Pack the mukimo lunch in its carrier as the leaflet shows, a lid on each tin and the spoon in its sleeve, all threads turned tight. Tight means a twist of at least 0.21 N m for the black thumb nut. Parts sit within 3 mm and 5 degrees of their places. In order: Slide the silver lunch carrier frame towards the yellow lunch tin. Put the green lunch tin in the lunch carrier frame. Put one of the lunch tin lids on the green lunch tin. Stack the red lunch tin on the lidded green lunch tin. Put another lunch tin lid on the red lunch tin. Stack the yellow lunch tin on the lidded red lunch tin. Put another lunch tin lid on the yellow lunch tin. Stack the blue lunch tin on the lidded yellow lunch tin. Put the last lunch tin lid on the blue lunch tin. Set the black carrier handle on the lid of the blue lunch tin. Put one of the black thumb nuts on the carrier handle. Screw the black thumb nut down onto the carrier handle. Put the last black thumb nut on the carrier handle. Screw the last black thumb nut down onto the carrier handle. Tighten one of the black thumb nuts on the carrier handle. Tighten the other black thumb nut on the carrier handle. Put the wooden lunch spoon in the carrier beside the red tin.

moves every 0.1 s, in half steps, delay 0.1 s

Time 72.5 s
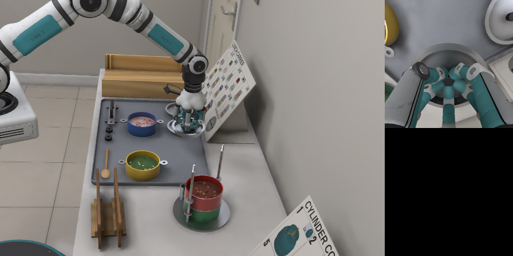C532 R517721597501600500599499517012t500485645i514495645m508511645r492510645l487496645e435602566

R514436411500504500500
R515442407500504500500
R515444407499504502500
R513446406499506502500
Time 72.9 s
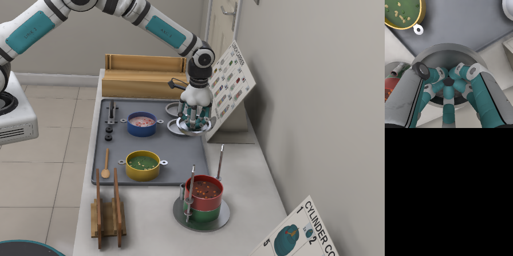C532 R521705576501600500599499514012t500485645i514495645m508511645r492510645l487496645e432595556

R513444406500506500500
R511444405500506500500
R510444407500508500500
R511450405498512499500
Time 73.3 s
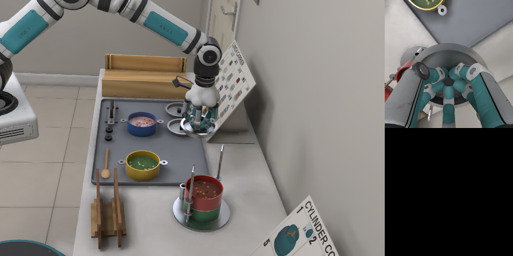C532 R524693556500600501600500510012t500485645i514495645m508511645r492510645l487496645e430591547

R513458401498512499500
R517480399499512502500
R521500399500510500500
R520518417500508500500
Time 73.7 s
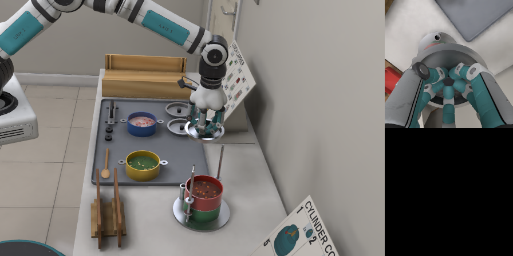C532 R527685535500600500600500501012t500485645i514495645m508511645r492510645l487496645e430591539

R514522439498506499500
R506514469
hold
hold
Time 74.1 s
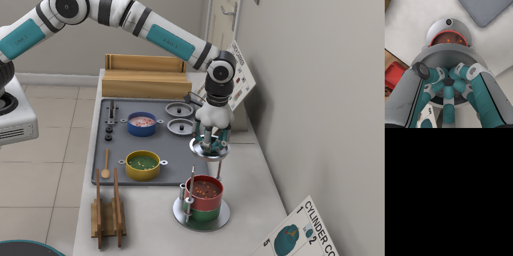C532 R531689521500600500600500497012t500485645i514495645m508511645r492510645l487496645e434596534

hold
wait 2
R497498501
R496498502
Rt500510494m493488492r508490493l514503492
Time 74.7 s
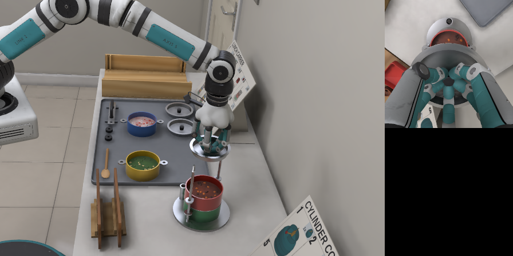C532 R531689521500600500600500497012t500485645i514495645m508511645r492510645l487496645e434596534

hold
hold
R497524501
R499554502499500502500
R499580502
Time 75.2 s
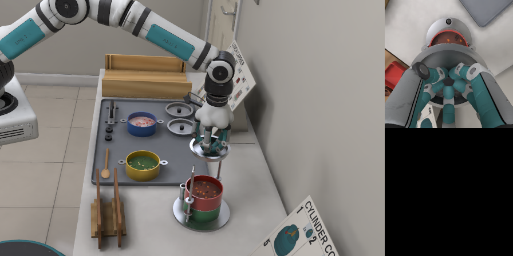C532 R531690521500600500600500497012t500485645i514495645m508511645r492511645l487496645e434596534

R497592501
R496596500
R498590499
R498570499
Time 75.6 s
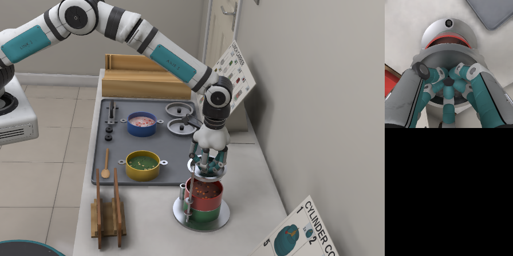C532 R531710522499600499600501497012t500485645i514495645m508511645r492511645l487496645e440603533

R497548501
R497530501
R497522501
R497518501
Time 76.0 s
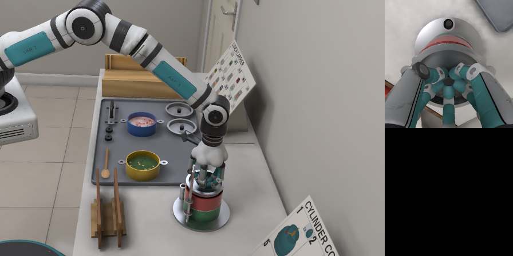C532 R531723522499600499600501497012t500485645i514495645m508511645r492511645l487496645e444609533

R497516501
R497510501
hold
hold
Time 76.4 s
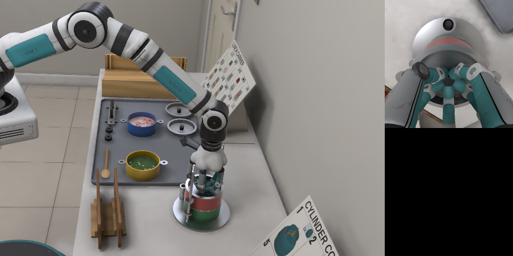C532 R531726522499600499600501497012t500485645i514495645m508511645r492510645l487495645e445610533

Rt500505497i493502496m496494496r504495496l508501496
Rt500499500i499500500m500499500r500499500l501500500
R497498501i501500500m500501500r500501500l499500500
R497494501m500501500r500501500l499500500
R497478501t500500499i501500500m501501500r500501500
R498454499t500499499r499501499l499500499
R498424499t500495500i505498500m503504500r497504500l495498500
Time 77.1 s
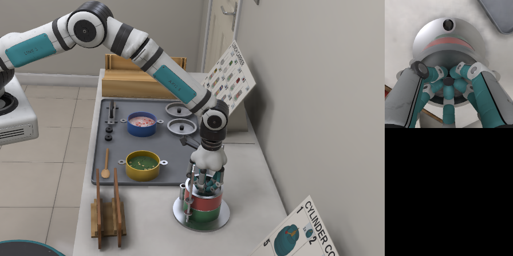C532 R531725522499600499600501497016t500483645i516495646m509513646r491512646l485495646e444610533

R497402501t500490501i510497500m506508500r494508500l489496500
R497392501t500488501i513496500m508511500r492511501l487496501
R497392501t500487501i513496501m508512501r492512501l487496501
R497404501502496501500t500488501i512496501m508511501r492511501l488496501
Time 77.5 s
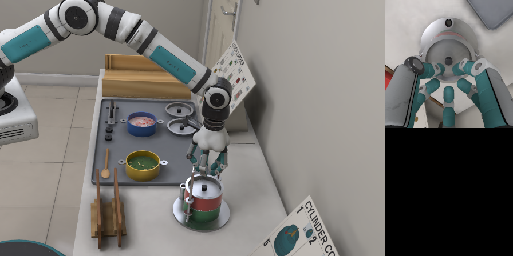C532 R531706522500600499600500497033t500474646i524492645m514519645r486519645l476492646e439601534

R496418502502488501500t500488501i512496501m508510501r492511501l488496501
R492442507500466500500t500489500i512496500m507510500r492510500l489496500
R485464514500442500500t500489500i512496500m507510500r493510500l489497500
R479480520500430500500t500489500i511496500m507510500r493510500l489497500
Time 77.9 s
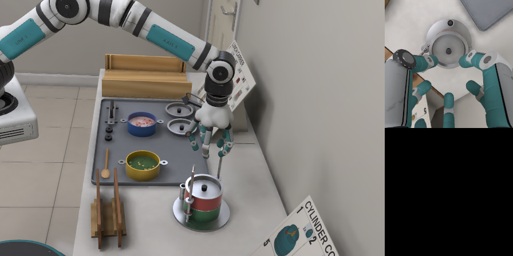C532 R530689522500600500600500509064t500459647i538487647m523532647r477532647l462487647e434596534

R474488524500426500500t500489500i511497500m507510500r493510500l488497500
R470494531500426500500t500489500i511497500m507510500r493510500l488496500
R465500537502426501500t500489500i511497500m507510500r493510500l488496500
R457508542502424501500t500489500i511496500m507509500r493509500l489496500
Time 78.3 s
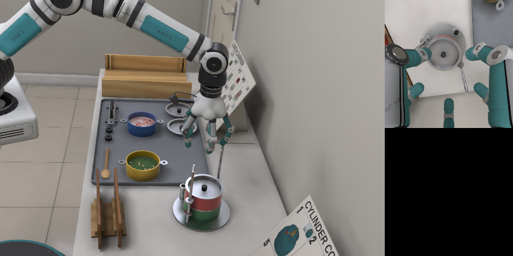C532 R525686528500600500581500559093t500445647i551483647m531544647r468544647l449484647e429591537

R452514546500424500500t500489500i511496500m507509500r493509500l489496500
R448520551500426500500t500489500i512496500m507509500r493509500l489496500
R444526553500426500500t500489500i512496500m507510500r493510500l489496500
R441534554500426500500t500489500i511496500m507510500r493510500l489497500
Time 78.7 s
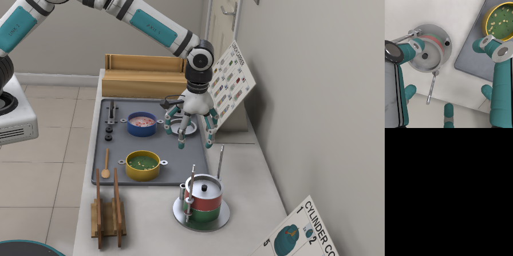C532 R516689537500600500537500593121t500431647i565479647m540555647r460555647l435479647e423585541

R438538555502426501500t500488500i511497500m507509500r493509500l489497500
R438542555502426501500i511497499m507509499r494509499l489497499
R439548553500424500500t500492500i508498500m505507500r495507500l491497500
R441552549500424500500l495498500
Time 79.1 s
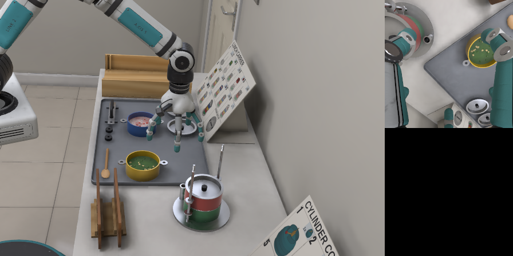C532 R503698549500600500482500598150t500416647i579474647m549567647r451567647l421475647e417581545

R443558546502426501500m501502500l498499500
R446562541502426501500
R447566536500426500500
R450570531500426500500
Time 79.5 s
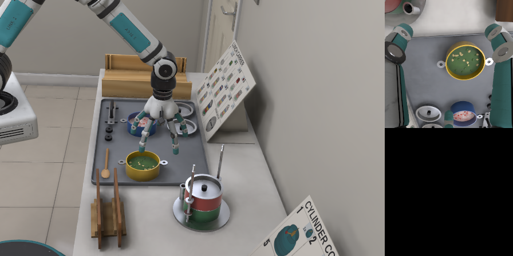C532 R491711560500600500432500573158t500412647i584473647m552571647r448571647l416473647e416581549

R454572527500428500500
R463568520503438499500
R472558512503454499500
R484532504500474500500
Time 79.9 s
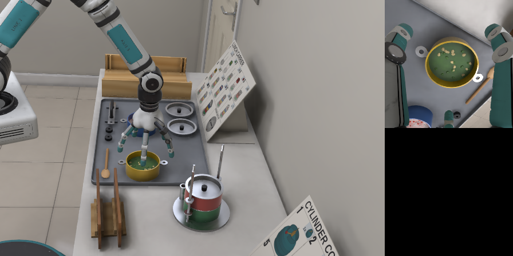C532 R482726566500600500404500529158t500412647i584473647m552571647r448571647l416473647e420584553

hold
R498498499
hold
hold
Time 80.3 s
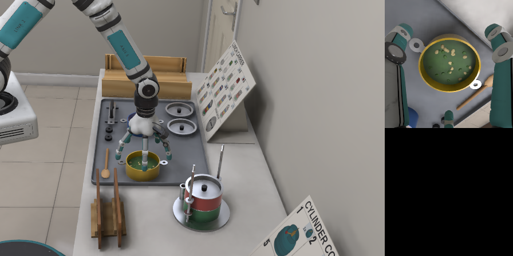C532 R480730567500600499402500518158t500412647i584473647m552571647r448571647l416473647e422585554

hold
R499498497
R500500496
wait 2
R500498500
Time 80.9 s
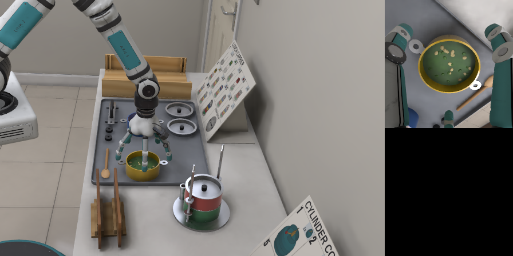C532 R480731566500600500402500518158t500412647i584473647m552571647r448571647l416473647e422585554

hold
R498498499i502499499l498500499
Ri509497496l491497496
R498498499t500499500i514495493m501501500r499501500l486496493
Ri519494489l481494489
Rt500499500i519494488m501501500r499501500l481494488
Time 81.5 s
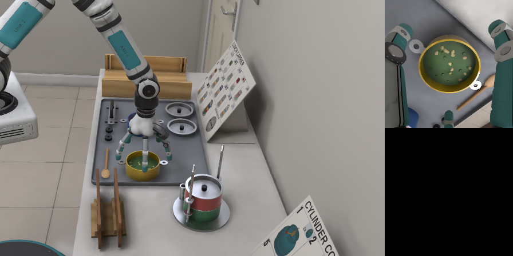C532 R480731566500600499402500518158t500412647i589471645m552571647r448571647l411471645e422585554

Ri516495489l485495489
Rl491497493
hold
hold
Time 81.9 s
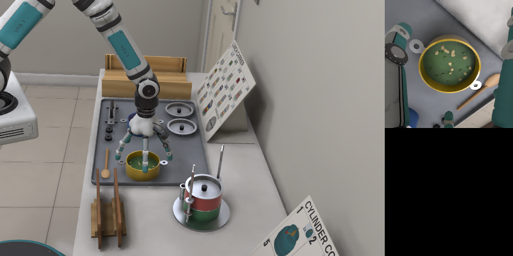C532 R480731566500600499402500518158t500410647i611464631m553573646r447573647l389464631e422585554

R498512499501502498500t500503500m498497500r502497500
R497528498501504498500t500506500m496494500r504494500
R497536498500504500500t500509500m494492500r506492500
R498536499t500510500m494492500r506492500
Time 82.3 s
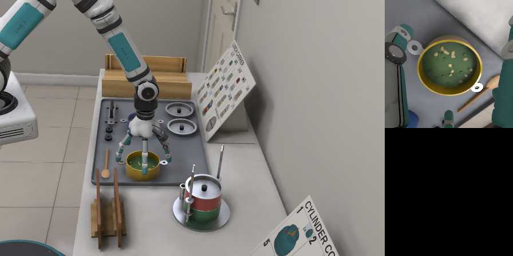C532 R480734566500600500402500520156t500414647i612464630m550569647r449569647l387464629e424587554

R498534499t500504501m497496501r502497501
R498526499t500496499m500500499r499501499
R499514497t500497499m499499500r501499499
Rt500502499
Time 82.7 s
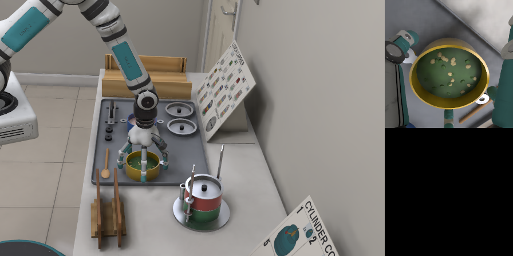C532 R480741566500600500402500521142t500420648i612464630m546563647r454564648l387464629e428591555

Rt500505500r500501500
Rt500513501i499500501m493491501r505493501l502500501
Rt500509501i504498496m495494501l496498496
Rt500513501m492489501r508489502l497499496
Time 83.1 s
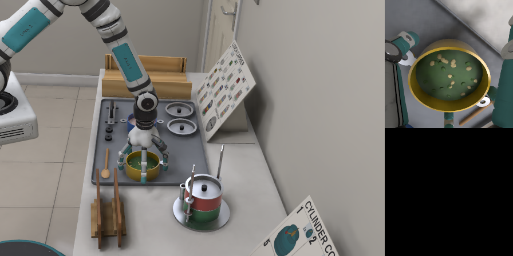C532 R480742566500600500402500521135t500425647i612464630m544560647r455562647l388464630e429591555

Rt500511500i504499496m492489501r508489501l498500498
Ri504499496m492489500r508489500l497499496
Rt500508499m492488500r508489500l496499496
Rt500510499r508489500l496498496
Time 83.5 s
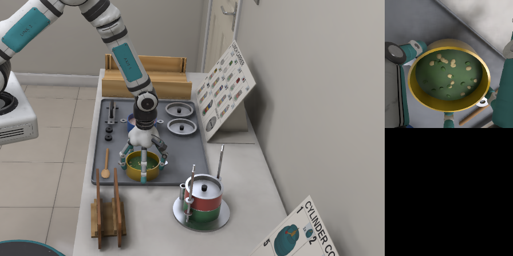C532 R480742566500600500402500521111t500436648i616462626m537551648r463551648l388464630e429591555

Rt500514498r509489499l496499496
R498498499t500518498l497499497
Rt500522497
Rt500524497
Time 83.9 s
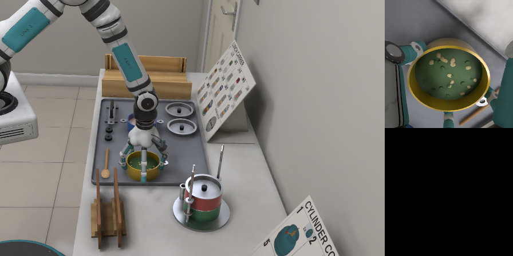C532 R480742566500600500402500521109t500436647i618462624m537550648r464549648l383462625e429591555

hold
hold
R498482499
R498462499
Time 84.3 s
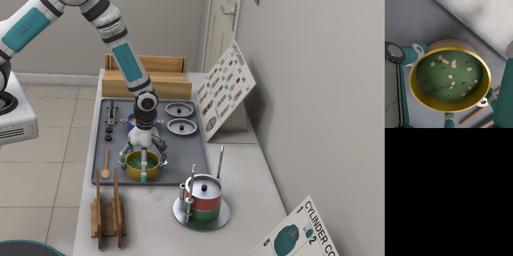C532 R480742566500600500402500521109t500439647i618462624m537552648r464552648l383462625e429591555

R501432498501502498500
R504408498500506500500
R515400495500518500500
R525406489502530501500
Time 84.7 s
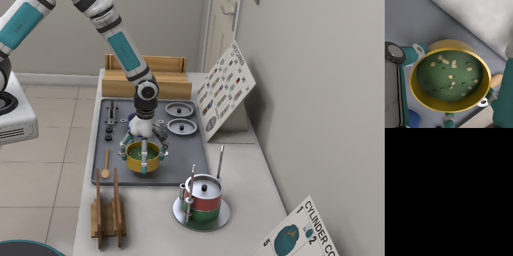C532 R480729566501600500403501522110t500440647i618462624m537553648r464552648l383462625e421584553

R531416486502536501500
R532424484500536500500
R531432483500536500500
R531436483499538502500
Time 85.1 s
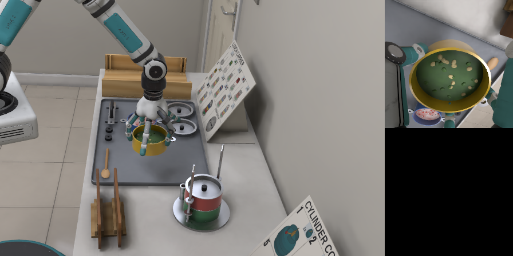C532 R486711564501600500411500545110t500440647i618462624m537553648r464552648l383462625e413579550

R532440481499538502500
R533444480500536500500
R532446477500536500500
R533448475500536500500
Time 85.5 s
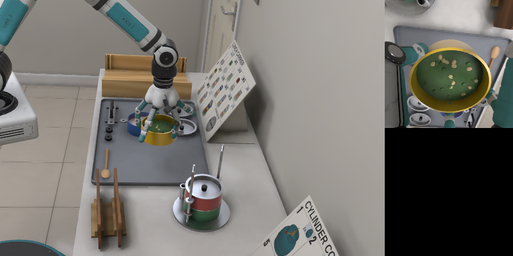C532 R493699560500600500427500568110t500440647i618462624m537553648r464552648l383462625e411578548

R533452475500536500500
R533456475500538500500
R534458473500538500500
R533462471500536500500
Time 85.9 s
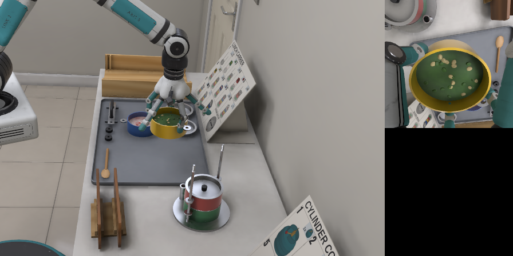C532 R501689555500600500449500586110t500440647i618462624m537553648r464552648l383462625e411578546

R533466471500536500500
R533468471498536499500
R531470470498536499500
R530472471500538500500
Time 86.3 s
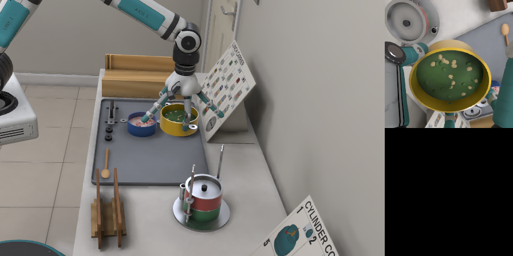C532 R508682548499600500474500597110t500440647i618462624m537553648r464552648l383462625e415580544

R530476469501538498500
R530480469501536498500
R528484468500536500500
R527486469500536500500
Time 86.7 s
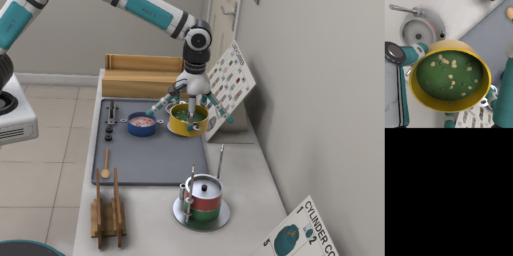C532 R515677542500600501502499600110t500440647i618462624m537553648r464552648l383462625e418582542

R526490471500536500500
R524492470498536499500
R522498469498538499500
R520500470500538500500
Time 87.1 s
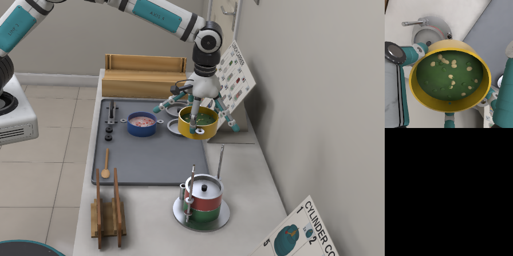C532 R521675535500600500529500596110t500440647i618462624m537553648r464552648l383462625e423586540

R519504472500536500500
R519506472500536500500
R516510472501536498500
R513514473501536498500
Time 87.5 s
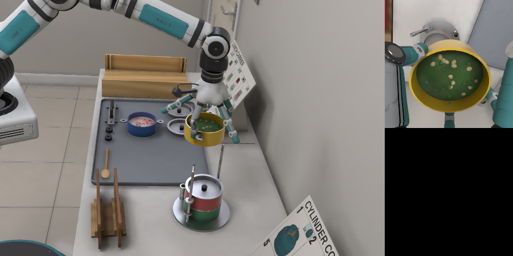C532 R526677529499600500555500584110t500440647i618462624m537553648r464552648l383462625e428590537

R513516473498538499500
R512520475498536499500
R509522480500530500500
R505522484500522500500
